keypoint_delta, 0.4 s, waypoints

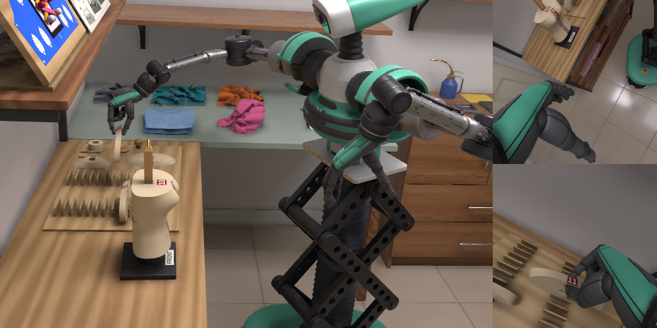R -358 716 1789, -6 96 -26, -99 -9 -8, 5, tips 14 32 124, 17 59 126, 7 45 63, -10 42 57, -22 41 51. L 264 548 1097, 33 93 -14, 86 -36 -37, 96, tips 15 12 123, 21 -106 124, 4 -106 125, -13 -107 122, -28 -104 102. Base. Camera 910, 2 41 91, 100 -6 0

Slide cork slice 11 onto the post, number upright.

R568436440438492500450484500t503514496i502485495m500499501r500501499l500501500 L500500500 B500500500
